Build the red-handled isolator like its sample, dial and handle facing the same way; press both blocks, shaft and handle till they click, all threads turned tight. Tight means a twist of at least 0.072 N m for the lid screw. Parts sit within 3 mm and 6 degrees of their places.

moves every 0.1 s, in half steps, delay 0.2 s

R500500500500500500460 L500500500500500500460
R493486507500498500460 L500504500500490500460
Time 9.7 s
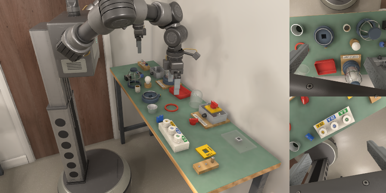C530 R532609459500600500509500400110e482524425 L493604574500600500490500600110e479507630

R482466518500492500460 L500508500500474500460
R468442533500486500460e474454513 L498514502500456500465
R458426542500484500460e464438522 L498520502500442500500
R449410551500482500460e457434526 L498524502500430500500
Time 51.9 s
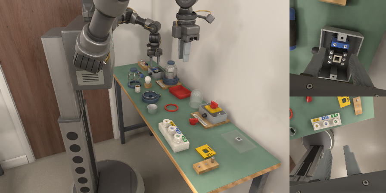C530 R538573445500600500534500406025e490500403 L520662659500600500595500532048e466569672

L508388426500526502500e526420483
L506390424500526502500e527408475
L506390422500526502500e527406469
L506392424500526502500e524402462
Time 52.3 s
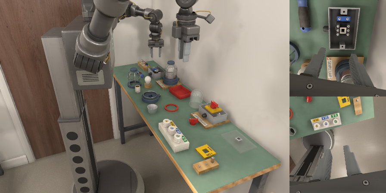C530 R538573445500600500534500406025e490500403 L522640645500600500599500514048e469558670

L506390422498528502500e521398456
L506390422498528502500e515394447
L506392422500526502500e514404445
L506392422500526502500e509400437
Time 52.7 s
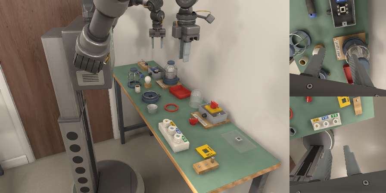C530 R538573445500600500534500406025e490501403 L524618630500600500600500496048e474538663

L506392422500526502500e503406434
L506394424498526500500e501418436
L505406432498524500500e500436442
L506418442498520500500e502444446
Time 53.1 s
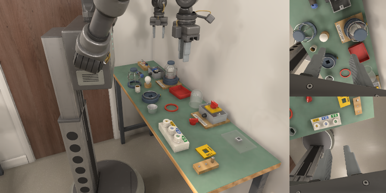C530 R538573445500600500534500406025e490500403 L525595614500600501597500477048e476517650

L504438456500514502500
L503452468500512500500
L502472480
L501488492
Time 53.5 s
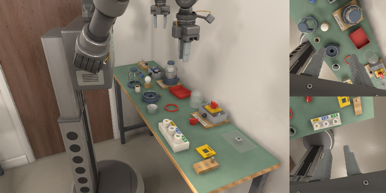C530 R538573445500600500534500406025e490500403 L526578602500600500593500464048e476506639

hold
hold
L500500500
hold
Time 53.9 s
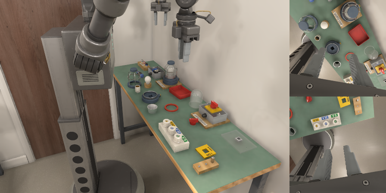C530 R538573445500600500534500406025e490500403 L526574599500600500592500461048e475503637

R500500496
R501498490502504498500
R504494480502508496500
R505492468505510494500e474502479
